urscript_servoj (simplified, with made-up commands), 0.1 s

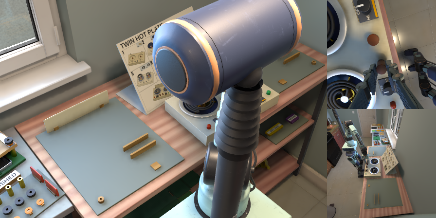R joints 52 40 -1 97 1 44 -141, 346 -415 101, 0 0 -100, -100 5 0, 22. Torso joints 439. Base. Camera -345 502 1085, 58 -47 -67, -64 -77 -1
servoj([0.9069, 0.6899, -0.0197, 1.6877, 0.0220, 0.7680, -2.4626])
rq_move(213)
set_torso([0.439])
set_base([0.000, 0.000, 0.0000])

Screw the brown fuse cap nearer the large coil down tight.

servoj([0.8807, 0.6913, -0.0520, 1.6861, 0.0520, 0.7683, -2.3454])
rq_move(222)
set_base([0.000, 0.000, 0.0001])
